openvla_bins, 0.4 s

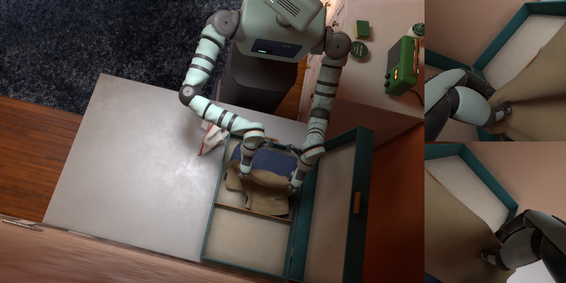R 128 118 1384, -7 31 95, -26 91 -32, 1, tips 17 32 104, 18 48 106, 2 45 104. L 316 169 1379, -6 32 95, 26 -91 32, 1, tips 20 -35 103, 18 -50 106, 3 -46 103. Base. Camera 1495, 7 -31 -95

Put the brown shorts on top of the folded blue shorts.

130 120 135 128 128 128 0 128 128 128 128 128 128 128 128 128 131 120 135 128 128 128 0 128 128 128 128 128 128 128 128 128 128 128 128
